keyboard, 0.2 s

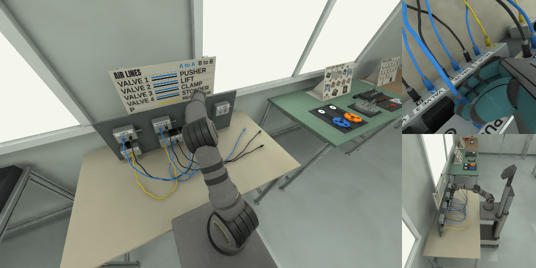R -44 540 617, 25 81 52, -81 47 -35, 9, tips 12 29 104, 20 50 105, 5 51 105. Base. Camera 759, 0 72 69, 100 0 0

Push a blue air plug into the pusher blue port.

> a1 r2 w1 x9
